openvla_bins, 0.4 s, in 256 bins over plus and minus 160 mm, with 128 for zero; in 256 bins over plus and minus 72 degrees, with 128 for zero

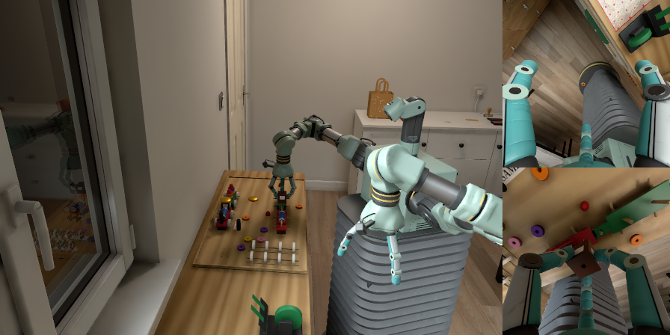R 135 112 1741, 0 92 39, 90 -17 40, 35, tips 0 -28 146, 18 10 144, -24 14 146. L 298 212 952, 0 92 39, -96 -11 27, 142, tips 0 82 147, 71 -41 147, -71 -41 147. Base. Camera 1697, 0 -92 -39

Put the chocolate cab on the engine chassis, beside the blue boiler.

128 131 130 128 128 128 36 128 128 128 128 128 128 128 128 128 128 128 128 128 128 128 255 128 128 128 128 128 128 128 128 128 128 128 128
